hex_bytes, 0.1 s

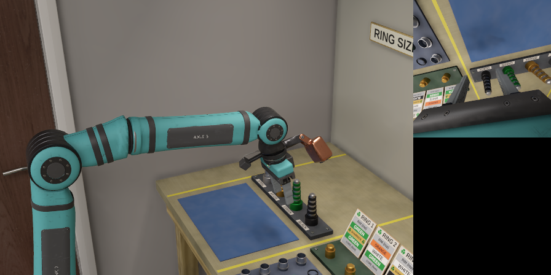R 176 865 1445, 20 98 8, -37 0 93, 60. Camera 999, -2 43 90, 100 4 0

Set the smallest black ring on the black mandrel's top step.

81E8027E0800800800742
